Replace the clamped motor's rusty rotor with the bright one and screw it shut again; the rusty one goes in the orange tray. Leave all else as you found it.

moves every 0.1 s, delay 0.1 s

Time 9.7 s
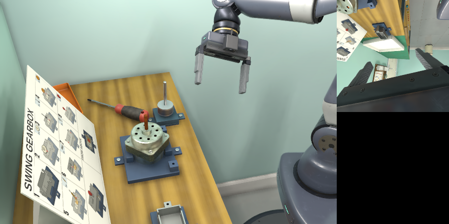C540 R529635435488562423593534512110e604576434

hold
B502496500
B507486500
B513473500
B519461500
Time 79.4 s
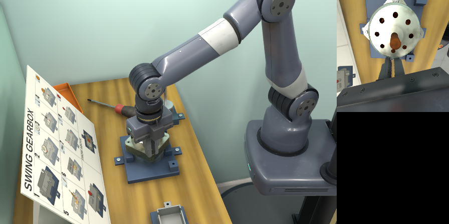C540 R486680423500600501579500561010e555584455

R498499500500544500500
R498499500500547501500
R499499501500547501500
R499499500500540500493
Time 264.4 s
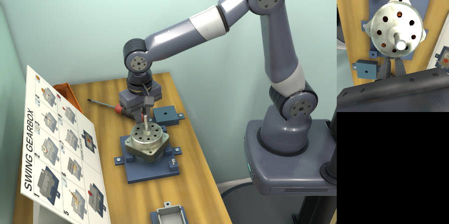C540 R478680452499600500422500438011e553584465

R503499502500544500500
R503499501500547500500
R503499501500547500497
R502499500500540500504
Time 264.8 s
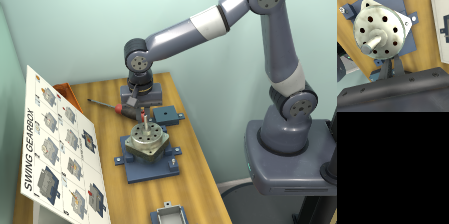C540 R479680452500600500400500496010e554584465

R501499500500508500500
R499499501500473500500
R499500501500456500500
R499500500500453500500
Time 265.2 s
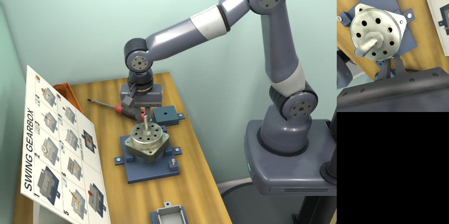C540 R479680452500600500400500493014e554584465

R499500499500453500500
R499499500500460500493
R500499501500492500500
R502499502500527500500
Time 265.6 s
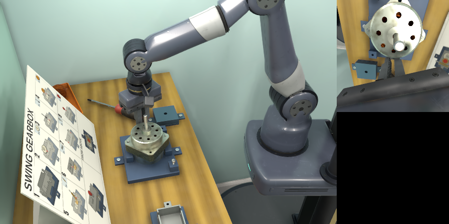C540 R478680452500600500421500438010e553584465

R503499502500543500500
R503499502500548500497
R503499501500547500497
R503499501500543500497
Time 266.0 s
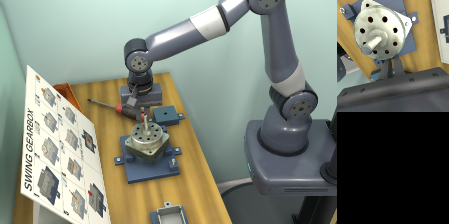C540 R479680452500600500400500496010e553584465

R502499501500527500497
R501499501500510500497
R500499501500502500497
R500499501500499500497
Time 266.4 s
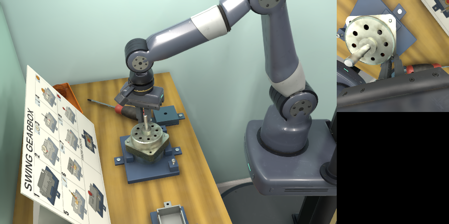C540 R479680452500600500404500530010e554583465

hold
hold
R499499501500481500504
R498499501500461500500
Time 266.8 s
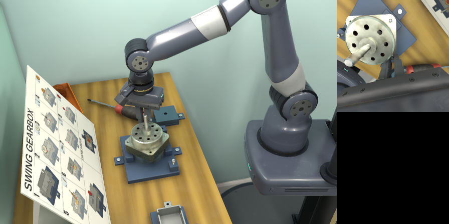C540 R479680452500600500404500526010e554584465

R498499501500453500500
R499500500500454500500
R499500500500453500500
R499499500500460500493
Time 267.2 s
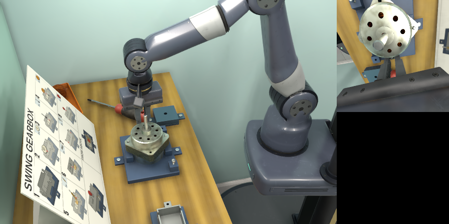C540 R478680452500600500409500459014e553584465

R500499500500491500500
R502500501500527500500
R504500501500544500500
R503500501500547500500
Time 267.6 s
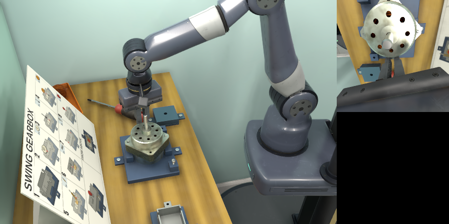C540 R478680452500600500407500462010e553584465

R503500500500546501497
R503500500500541501504
R501500500500508500500
R499499500500473499500
